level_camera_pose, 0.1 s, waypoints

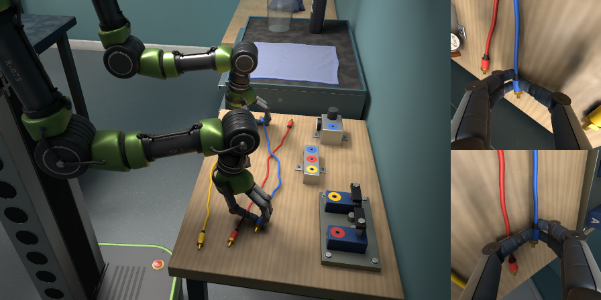R 60 675 620, 42 89 -19, 84 -46 -28, 4, tips 0 4 139, 12 25 148, -12 25 148. L 97 675 1029, 49 87 7, -87 49 -2, 4, tips 0 -3 138, 12 -24 147, -12 -25 148. Base. Camera 688, -1 61 80, 100 1 0
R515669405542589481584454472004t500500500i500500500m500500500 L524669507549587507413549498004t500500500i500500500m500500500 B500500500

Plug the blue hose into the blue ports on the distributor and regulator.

R517660409562578500572442461000t500523482i500465484m500462482 L526659506568573492427566480000t500478484i500533485m500534484
